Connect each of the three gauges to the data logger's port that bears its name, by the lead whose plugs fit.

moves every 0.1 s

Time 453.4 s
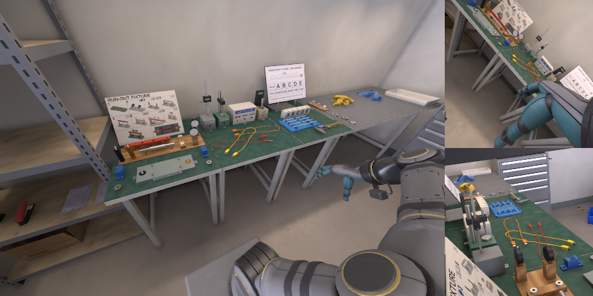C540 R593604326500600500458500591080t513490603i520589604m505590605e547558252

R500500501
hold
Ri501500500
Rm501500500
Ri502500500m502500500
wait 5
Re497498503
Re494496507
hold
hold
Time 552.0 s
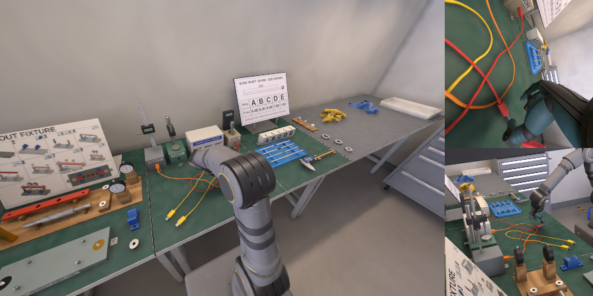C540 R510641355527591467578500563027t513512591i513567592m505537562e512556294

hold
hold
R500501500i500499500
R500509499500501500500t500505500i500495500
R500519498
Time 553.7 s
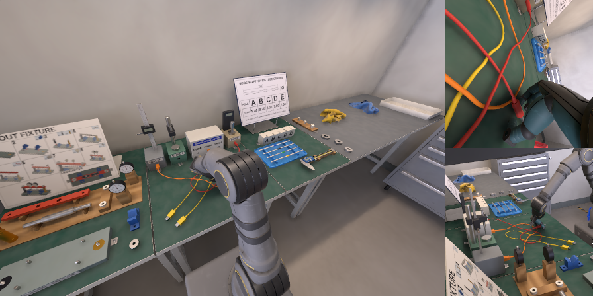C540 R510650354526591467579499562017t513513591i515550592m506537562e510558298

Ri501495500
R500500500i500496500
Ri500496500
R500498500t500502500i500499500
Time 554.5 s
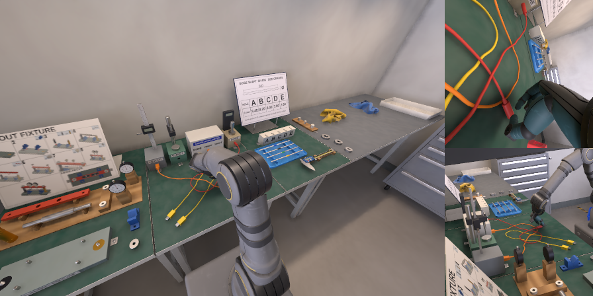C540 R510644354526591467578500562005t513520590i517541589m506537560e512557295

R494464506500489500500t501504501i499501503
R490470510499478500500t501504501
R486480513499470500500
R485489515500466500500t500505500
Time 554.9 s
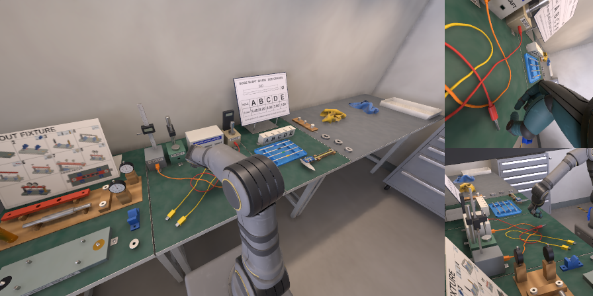C540 R507633357532591472565500576001t514525591i516542592m506536563e514554289

R484496516500465500500t500505500
R484498516500465500500t500506500
R484499516500465500500t500506500
R485499515500465500500t500506500
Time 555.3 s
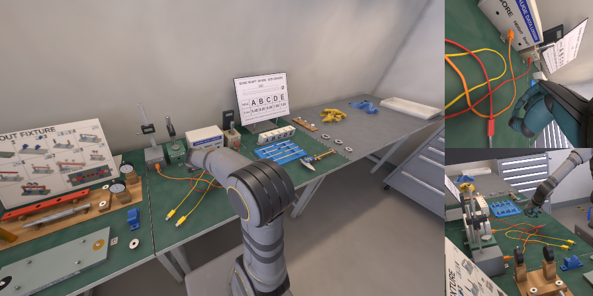C540 R502632363541590487529500596000t514531591i516542592m506537563e516553285

R485499515500465501500t500505500
R485499515500465501500t500503499
R485499516500465501500t501502498i501497498m500500498
R486499516500464500500m500500497
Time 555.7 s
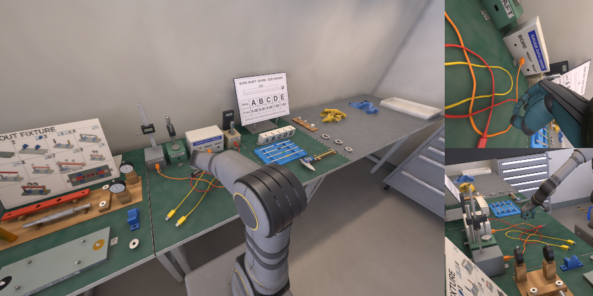C540 R497632368542591502494500600000t514533591i516543592m506537563e519552281

R486500515500465500500
R486500515500465500500m500500497
R486500515500466501500
R488499515500467501500m500500498
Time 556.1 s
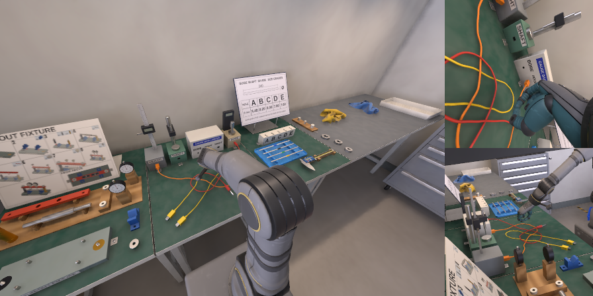C540 R491632374537591520450501587000t515533590i517542592m506537559e520552280

R489499514500468501500
R490499514501470500500
R490499514501471500500
R488499515500469500500
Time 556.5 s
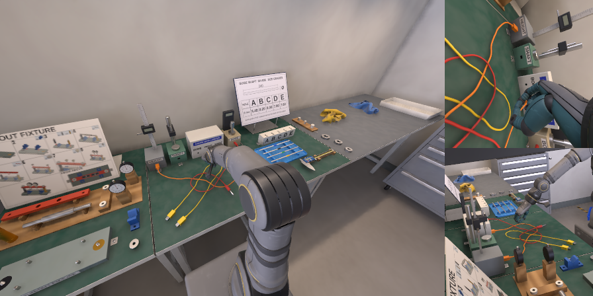C540 R488632379527591532423500564000t515533590i517542592m506537558e521552283

R486499516500466500500e513507526
R485498517500464501500
R486498518501464501500t500502499i500498499
R487498518501464501500
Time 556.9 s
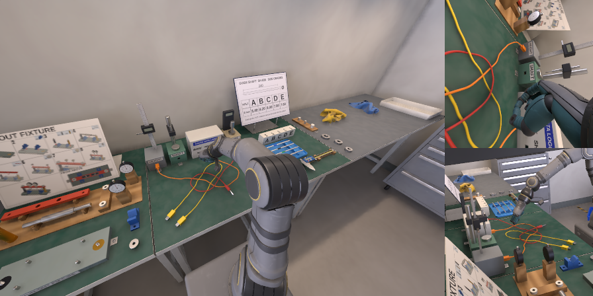C540 R483631383515591539406501535000t515533590i517542592m506537558e525555293

R486499517501464501500
R486499517500464501500i500499499
R487500518500465500500
R487505520500465500500
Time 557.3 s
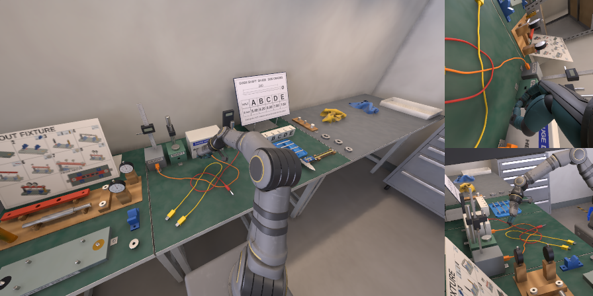C540 R477630390495591542401500488000t515533590i516542592m506537558e529561306

R487511520500468500500
R489520519500477500500
R491526516500486500500
R494528513
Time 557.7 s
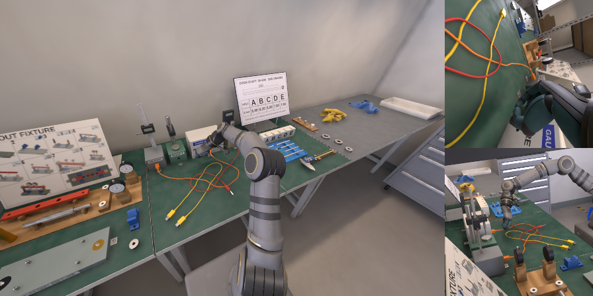C540 R473635395483591539408500460000t515533590i516542591m506537558e529573320

R495524509
R498515505
R499507502
hold
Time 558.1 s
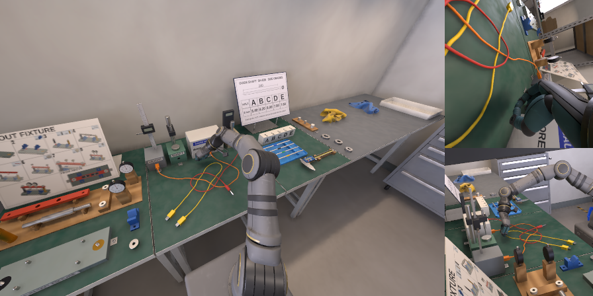C540 R471642398482591538410500457000t515533590i516542591m506537558e528578323

hold
Rt500501499
R501498498500503500500
R504495493500510500500t500496500i500505500m500500501
R508491487500519500500t500490500i499513500m500499503
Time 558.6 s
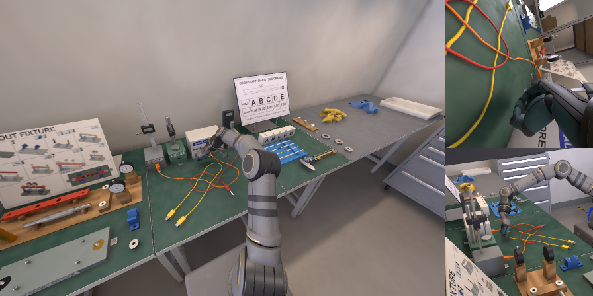C540 R472642398483591538409500459000t514533590i516542591m506537558e529576322

R512487482500528500500t500487500i498517500
R515486478500534500500m500500504
R516485477500536500500i499506500
R516485476500537500500
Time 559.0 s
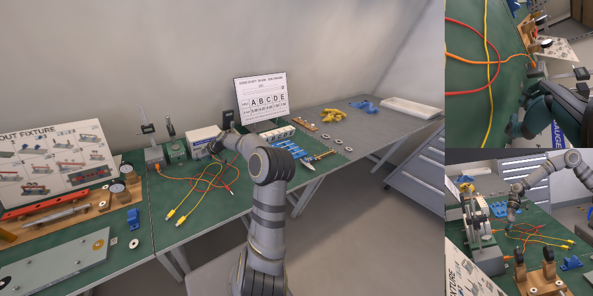C540 R476638392495591542401500490014t514521590i514559591m506536562e530563309

R516485477500536500500
R516485477500536500500
R516485478500536499500
R516485479500536499500
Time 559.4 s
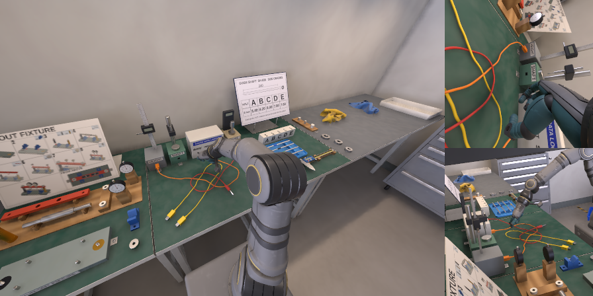C540 R482633385513591540405500532015t514519590i514559591m506536563e524554292

R514485480500534500500
R513486481500532501500
R513488483500531501500
R514490484500532500500
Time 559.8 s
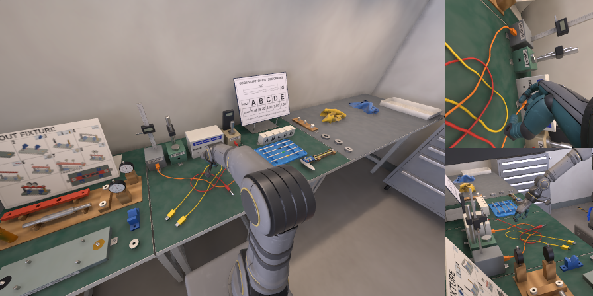C540 R488628376529591531427500568015t514519590i514559591m506536563e521552280

R514493485500534500500
R515495485500536500500
R515498486501537500500
R514500486501537500500
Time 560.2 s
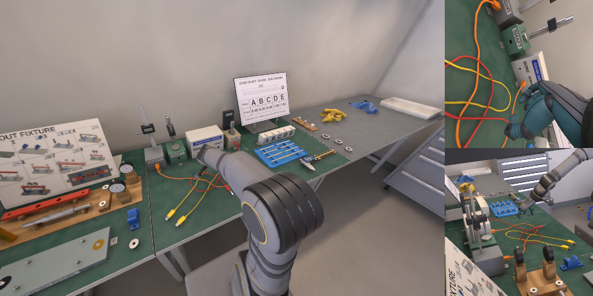C540 R493627370538591517459500591015t514519590i514559591m506536563e521551276

R514503487501537500500
R514505487500537500500
R514507487500537500500
R514508487500537500500
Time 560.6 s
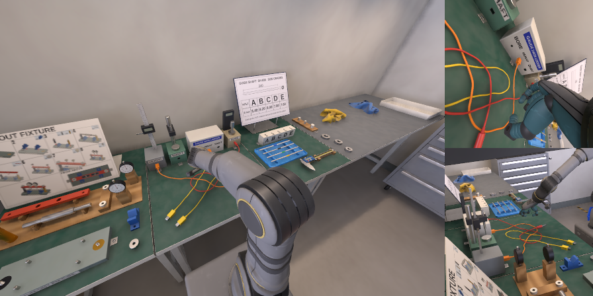C540 R498628365542591500501500600015t514519590i514559591m506536563e519552279

R514509487500537500500
R515509487500537500500
R515509487499537500500
R515508487499537500500
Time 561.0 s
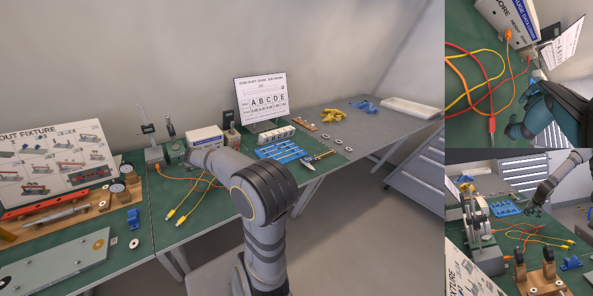C540 R502631360538591482543500590015t514519590i514559591m506536563e517553286

R515509487499536500500
R515511487500536499500
R514517488500531499500
R510524492500523499500
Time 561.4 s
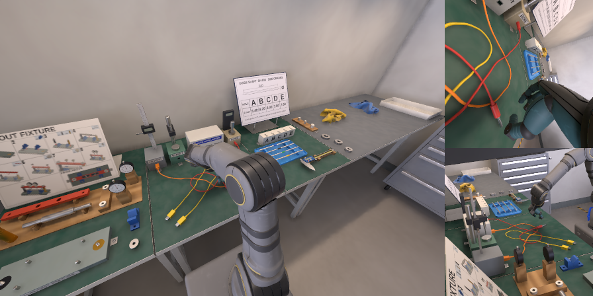C540 R507635355527591468576500565015t514519590i514559591m506536563e515555293

R506524495500513500500e492506514
R502517498
hold
hold
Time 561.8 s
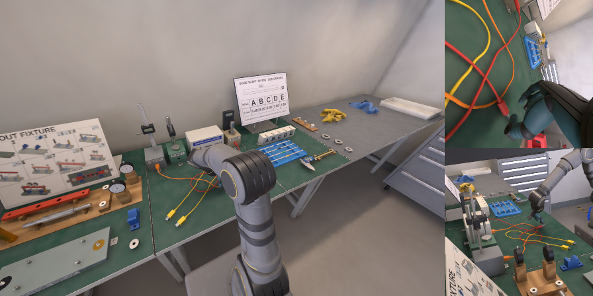C540 R508641353524591465583500556015t514519590i514559591m506536563e513557297

hold
hold
R500510501500501500500
R500519501
R500525501499501500500
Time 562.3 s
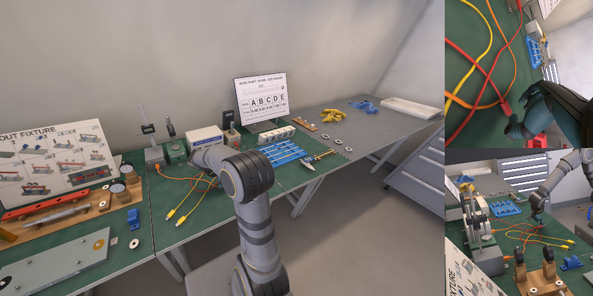C540 R508643354524591465583500556015t514519590i514559591m506536563e513558298

R500522500
R500514500
R500507500
hold
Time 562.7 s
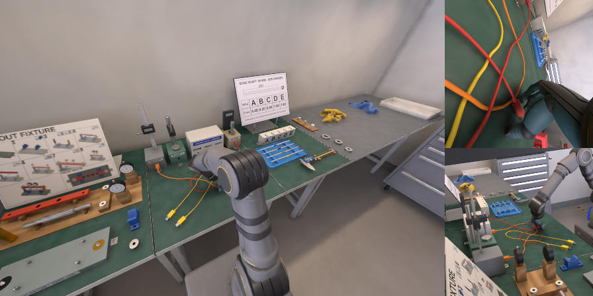C540 R508650354523590464583500555015t514519590i514559591m506536563e511560301

hold
Rt500502500i500498500
R500500500t500505500i500496500
hold
Ri500496500
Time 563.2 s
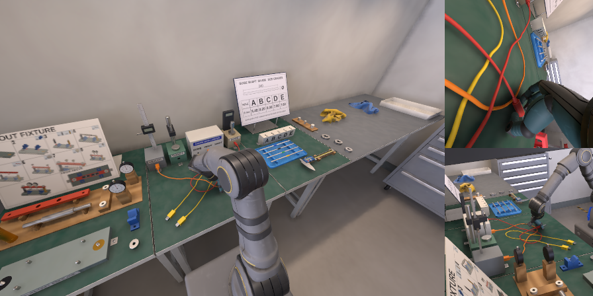C540 R508650354523591465583500555011t514523590i514556591m506536563e511560301

Rt500502500i500496500
Rt500502500i500496500
Rt500502500i500496500
Rt500502500i500496500
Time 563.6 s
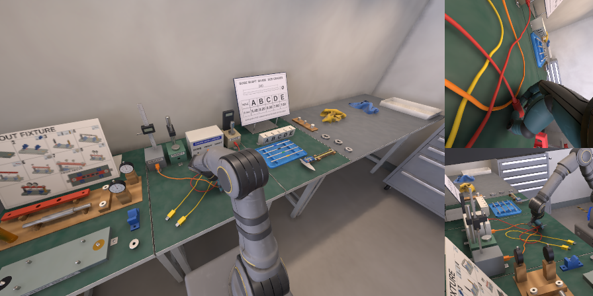C540 R508650354523591465583500555005t514526590i515552591m506536563e511560301

Rt500503500i500496500
Ri500500501
Rt500500499i500499499m500500499
Rt501503498i501496498m500500498
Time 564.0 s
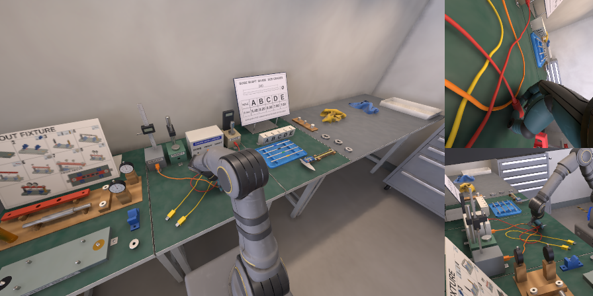C540 R508650354523591465583500555004t514527590i515551591m506536562e511560301

Rt501505497i501493497m500500497
Ri501495498
Rt500503499i500497499m500500497
Rt500502500m500500497
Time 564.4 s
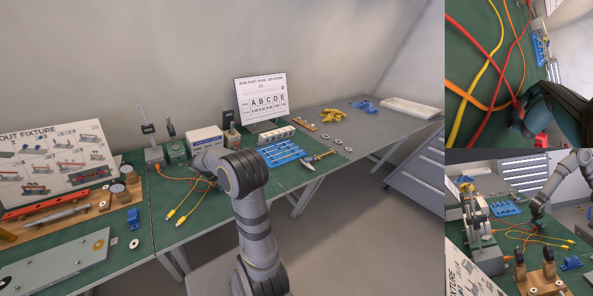C540 R508650353523591464583500555003t515527590i515549591m506536559e511560301

hold
Rm500500497
Rt500503499
hold
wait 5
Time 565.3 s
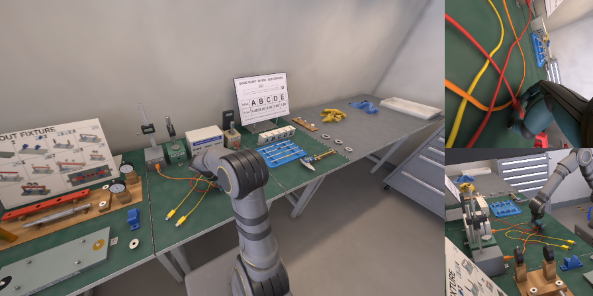C540 R508650354523591464583500555003t515527590i515549591m506536555e511560301

R500490501
R500479501
R501468501
R500465501500499500500
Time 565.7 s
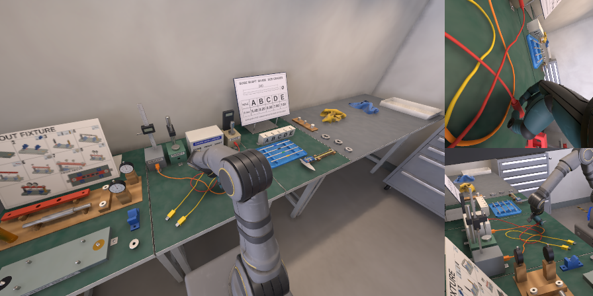C540 R508643354523591465583500555003t515527590i515549591m506536555e512558298

R497465504500491500500
R492468509500482500500
R488476512500472500500
R486486515500467500500
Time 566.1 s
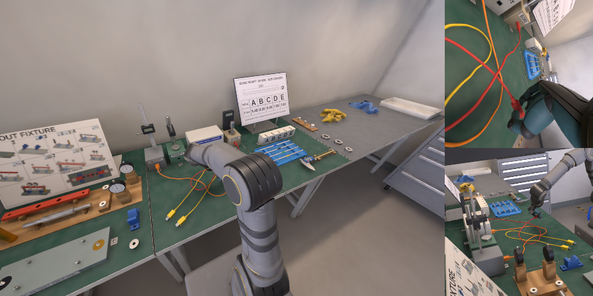C540 R505633357530591470570500572003t515527590i515549591m506536555e514555292

R484494516500464500500
R484498516500464500500
R484499516500463500500
R485499516500463500500m500501499
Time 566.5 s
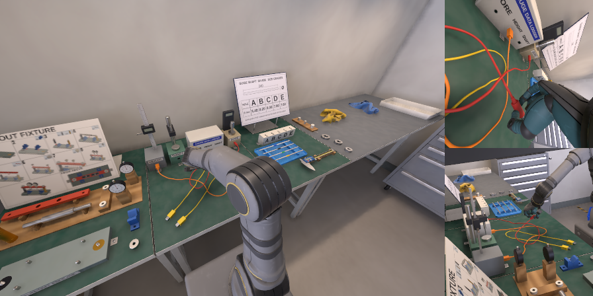C540 R500632362540590485534500594003t515527590i515549591m506536555e516553287

R486499516500463500500
R486499516500464501500
R486499515500464501500
R486499515500464501500
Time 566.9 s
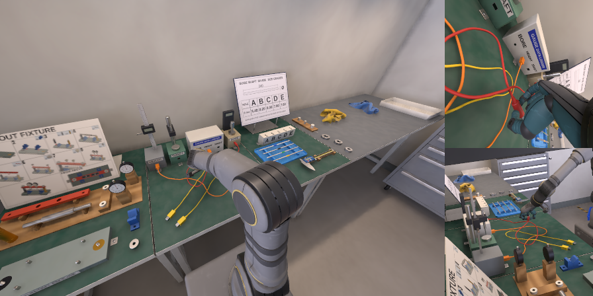C540 R495632368542591503492501600004t515527590i515549591m506537555e518552283

R486499515500463500500
R486499516501463500500
R487499516500463501500
R487500516500464501500
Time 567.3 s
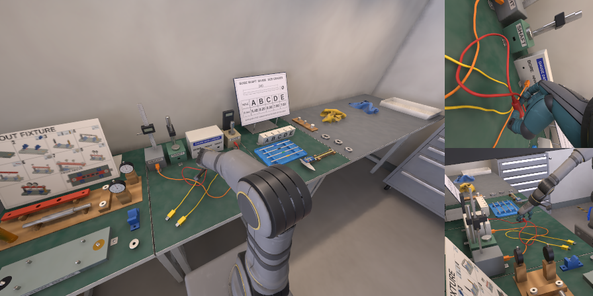C540 R490632374537591520451501587004t515527590i515549591m506537555e520552281

R488499515500466501500
R489499515500468500500
R490499515500469500500e510503516
R489499516501468500500e515505521
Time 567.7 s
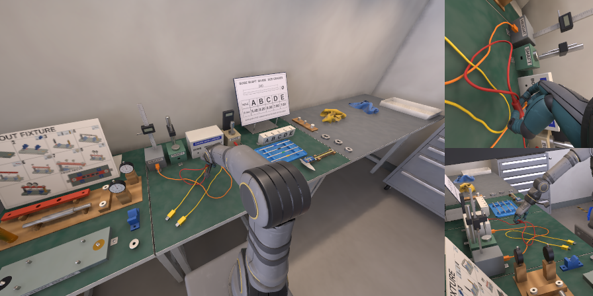C540 R486632379527591532423501564004t515527590i515549591m506537555e521552284

R489499516501466501500
R487498517501464501500t501504499i501496499
R487498517500463501500
R487498518500463501500
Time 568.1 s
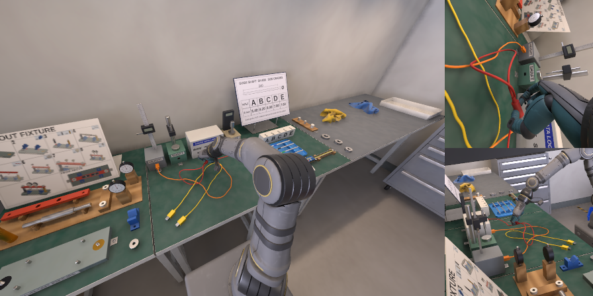C540 R482631384512591540404501528003t515527590i516549592m506537555e529555294

R488499518500463501500t500505498i500495498m500500499
R488499518500463501500t500506498i501494497
R488501518500463500500t500507497
R487504520500463500500i502493496m500500499
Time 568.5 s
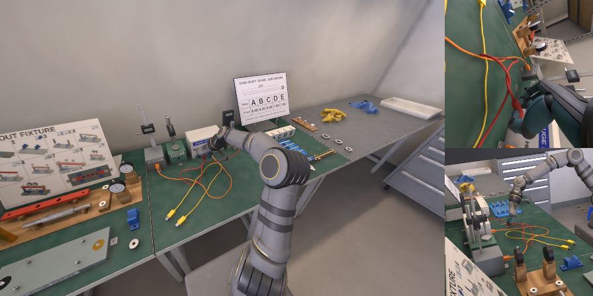C540 R477631390493591541401500485003t515527590i516549592m506537554e536564308

R487511520501467500500t501508497
R489520519500476500500
R491527516500486500500i500493496
R493529513500493500500t501507497
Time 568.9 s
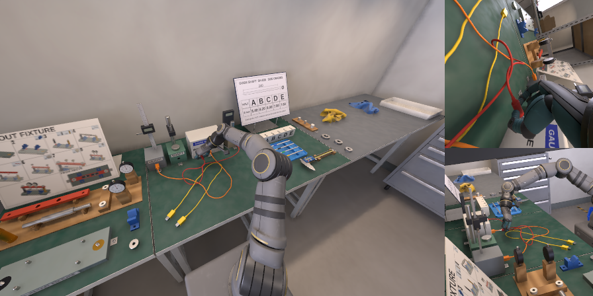C540 R472637396482591538409500459003t515528590i516549591m506537553e536577322

R495525509
R498515505t501505498i501495498
R499506502t501503499i501497499
Rm500500501
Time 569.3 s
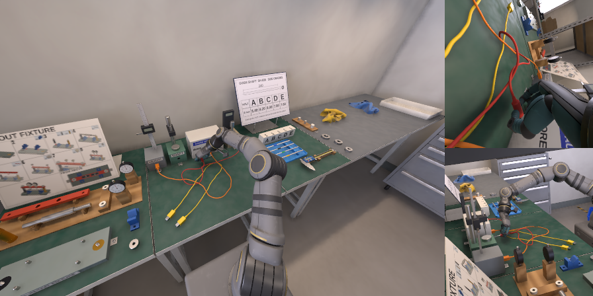C540 R472643398482591538410500457003t515527590i516549592m506537553e535581325

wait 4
R500499500
hold
hold
hold
R498498504504500502500
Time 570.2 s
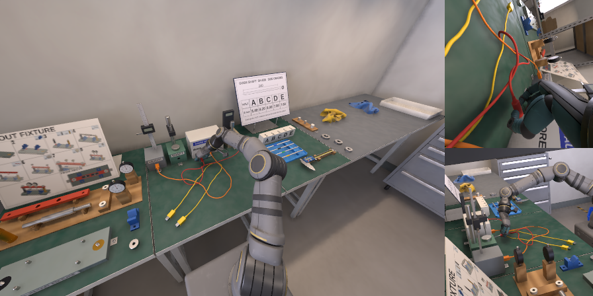C540 R471642398482591538410500457003t515527591i516549592m506537554e534581325

R496498507508500504500
R495498509508500504500
R496499509
R496499508
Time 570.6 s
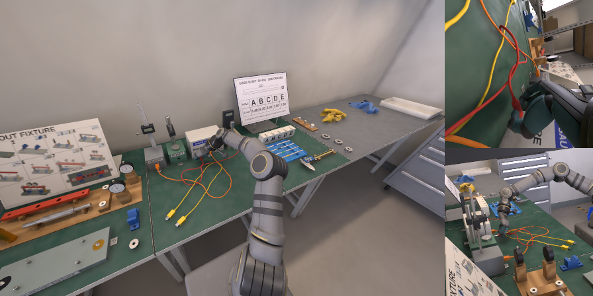C540 R470642401478587545410500457003t515527591i516549592m506537554e535582325

R496500507
R497500507
R497499507
hold
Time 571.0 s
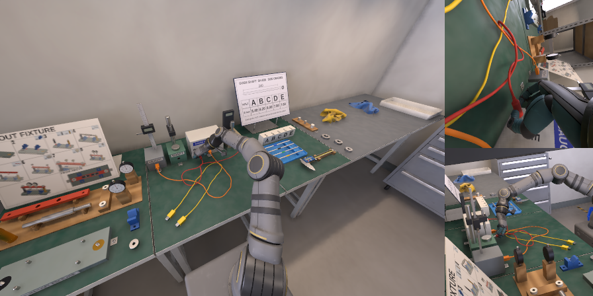C540 R469642404478587545410500457003t515527591i516549592m506537554e534584327

hold
R500500501
hold
hold
Rt501506497i501494497m500500501
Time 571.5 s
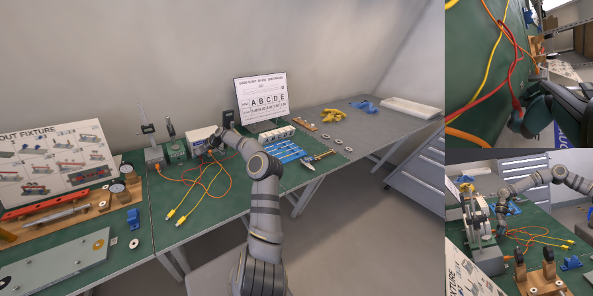C540 R468642404478587545410500457003t515527591i516549592m506537554e533584327

R500500501501500500500t501509496i501491495
R499500503t501510495m500500499
R498500506i501490495
R498500508t501512495i502488494
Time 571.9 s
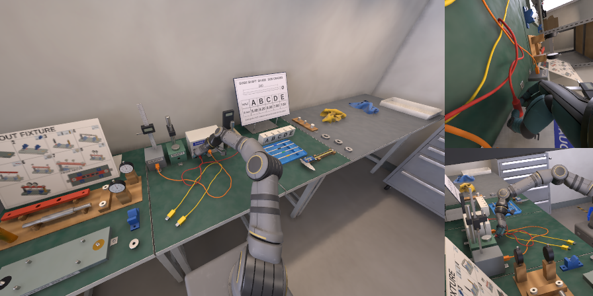C540 R468642405478586545410500457002t516528590i515549592m506537553e533584328

R498500509t501514493i503487492
Rt501516492i503485490
Rt501517490i501483488
Rt502519489i503481487
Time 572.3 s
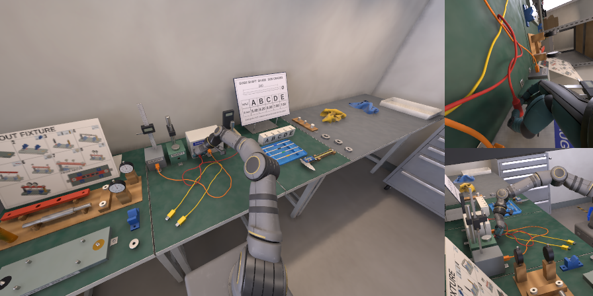C540 R468642406478586545410500457002t515528590i515549592m506537553e532586329

Rt502520488i504481486
R500499502
Rt502515492i503484490
Rt501505498i501494497
Rt500499500i500501500
R500499501t500498500
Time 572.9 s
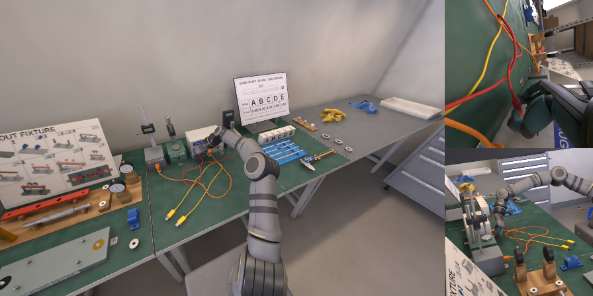C540 R468642406478586546410500457003t516528590i516550592m506537553e532586329

Rt500498500i500502500
Rt500497500i500502500
Rt499495500i499506499m500500501
Ri499506499m500499505
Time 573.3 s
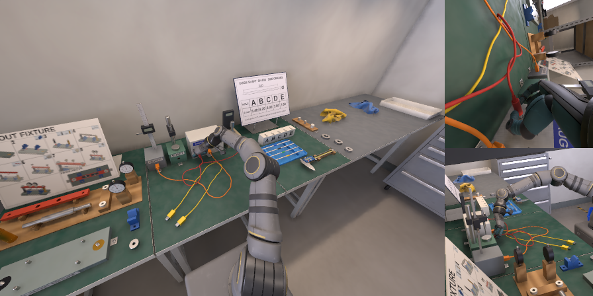C540 R468642406478586546410500457009t516524590i515554592m506537554e532586328

Rt499498501i499504500m500499506
Ri499501500m500499506
Rm499500505
hold
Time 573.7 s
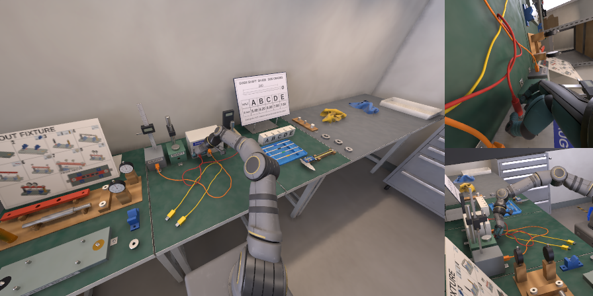C540 R468642406478586546410500457011t515522591i514557592m505536561e532586328

hold
hold
R501500498
R503501493498500499500
R506501488495500498500
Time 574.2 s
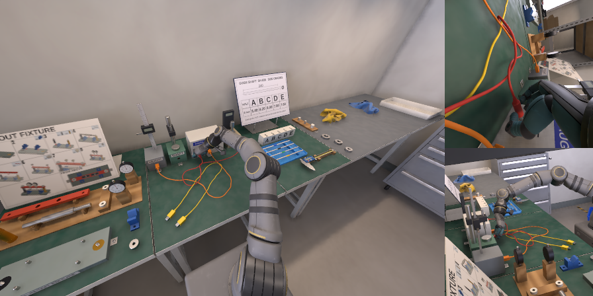C540 R468642405479587545410500457011t515522591i514557592m505536562e532585328

R508502484493500497500
R508502484493500497500
R506502489
hold
